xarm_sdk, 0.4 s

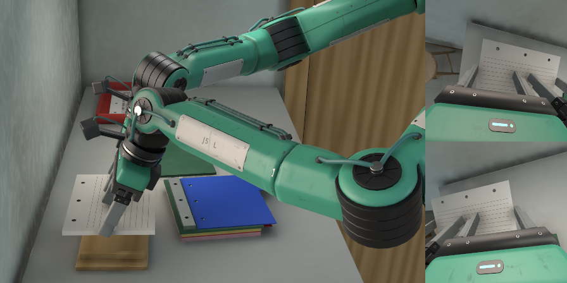R 748 120 101, 41 12 -90, 8 -99 -10, 80. L 734 252 101, 43 -5 -90, 10 -99 11, 80. Base. Camera 538 1274 668, 2 -92 -39, -100 -4 3
right.set_servo_cartesian([747.6, 119.9, 100.7, -173.9, -24.9, 2.1])
right.set_gripper_position(619)
left.set_servo_cartesian([734.2, 251.8, 100.9, 173.3, -24.7, 8.7])
left.set_gripper_position(619)
base.move(0.0, 0.0, 0.0)

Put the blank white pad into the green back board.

right.set_servo_cartesian([743.2, 114.8, 103.4, -172.4, -24.8, 1.9])
right.set_gripper_position(602)
left.set_servo_cartesian([731.2, 232.3, 103.8, 172.1, -24.6, 8.7])
left.set_gripper_position(603)
base.move(-0.1, 0.1, 0.0)
